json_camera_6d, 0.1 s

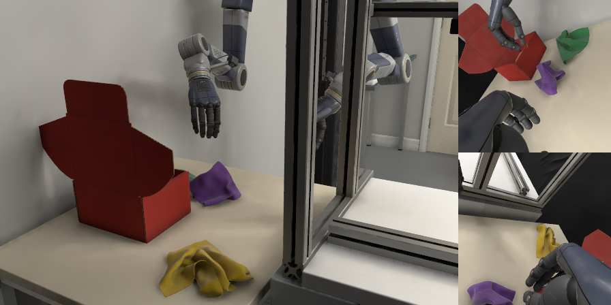R -45 -54 1215, 4 95 31, 25 29 -92, 5, tips 15 37 125, 21 57 125, 4 57 126, -13 58 122, -27 59 109. L 207 -21 1241, -6 94 33, 97 -3 26, 40, tips 15 -20 124, 21 -74 125, 4 -75 125, -13 -75 122, -28 -77 109. Base. Camera 549, -3 -94 -34
{"right": {"position": [-0.045, -0.054, 1.215], "rotation": [0.967, -0.111, 0.228, 0.251, 0.290, -0.924], "gripper": 0.005, "thumb": [0.015, 0.037, 0.125], "index": [0.021, 0.057, 0.125], "middle": [0.004, 0.057, 0.126], "ring": [-0.013, 0.058, 0.122], "little": [-0.027, 0.059, 0.109]}, "left": {"position": [0.207, -0.021, 1.241], "rotation": [-0.256, -0.330, 0.909, 0.965, -0.030, 0.260], "gripper": 0.040, "thumb": [0.015, -0.020, 0.124], "index": [0.021, -0.074, 0.125], "middle": [0.004, -0.075, 0.125], "ring": [-0.013, -0.075, 0.122], "little": [-0.028, -0.077, 0.109]}, "base": [0.000, 0.000, 0.000]}

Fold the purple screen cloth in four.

{"right": {"position": [-0.051, -0.057, 1.229], "rotation": [0.960, -0.123, 0.251, 0.276, 0.290, -0.916], "gripper": 0.012, "thumb": [0.015, 0.034, 0.125], "index": [0.021, 0.060, 0.125], "middle": [0.004, 0.059, 0.126], "ring": [-0.013, 0.060, 0.122], "little": [-0.027, 0.063, 0.109]}, "left": {"position": [0.190, -0.016, 1.233], "rotation": [-0.260, -0.324, 0.910, 0.965, -0.043, 0.260], "gripper": 0.035, "thumb": [0.015, -0.023, 0.124], "index": [0.021, -0.072, 0.125], "middle": [0.004, -0.073, 0.125], "ring": [-0.013, -0.072, 0.122], "little": [-0.028, -0.074, 0.109]}, "base": [0.000, 0.000, 0.000]}
